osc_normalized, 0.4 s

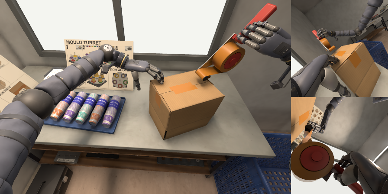R 648 -317 1193, 89 46 4, -44 82 37, 16, tips 16 30 124, 22 63 125, 3 60 125, -12 57 120, -27 58 109. L 597 16 991, -11 -46 -88, 7 88 -47, 96, tips 15 11 124, 21 -104 124, 4 -105 125, -12 -105 122, -28 -102 103. Base. Head 4 46. Camera 129 5 1392, 70 4 -72, 6 -100 0

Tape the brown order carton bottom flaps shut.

[0.178, -0.409, -0.222, 0.011, 0.005, -0.005, 0.97, -0.009, -0.001, 0.000, 0.000, 0.000, 0.000, 0.003, 0.003, 0.006, 0.000, 0.000, 0.000, 0.000, 0.000, 0.000, 0.000, 0.000, 0.000, 0.000, 0.000, 0.000, -0.78, 0.000, 0.000, 0.000, 0.000, 0.000, 0.000, -0.003, 0.007, 0.001, 0.000, 0.000, 0.000, 0.000, 0.000, 0.000, 0.000, 0.000, 0.000, 0.000, 0.000]
